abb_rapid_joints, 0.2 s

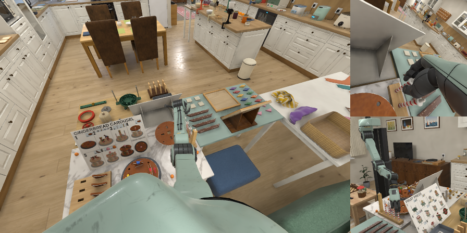R joints -55 40 50 -18 -57 32, 537 596 122, 0 1 -100, 88 48 0, 12, tips 19 42 149, 30 73 150, 8 72 150, -14 48 80. Torso joints 744. Base. Head 54 50. Camera 76 63 940, 38 52 -77, 81 -59 0
MoveAbsJ [-55.2,39.7,50.0,-18.4,-56.8,32.3], vmax, fine, tool0;
g_MoveTo 11.7;
Set_thumb [19.2,41.6,149.2];
Set_index [30.4,72.7,150.0];
Set_middle [8.1,72.0,150.1];
Set_ring [-13.6,48.2,79.7];
Set_torso [743.9];
Set_base [0.0,0.0,0.0];
Set_head [53.7,50.0];

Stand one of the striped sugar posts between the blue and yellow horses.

g_MoveTo 1.6;
Set_thumb [19.2,47.7,149.2];
Set_index [30.4,67.7,150.0];
Set_middle [8.2,67.0,150.0];
Set_ring [-13.6,48.2,79.8];
Set_base [0.0,-0.1,0.0];
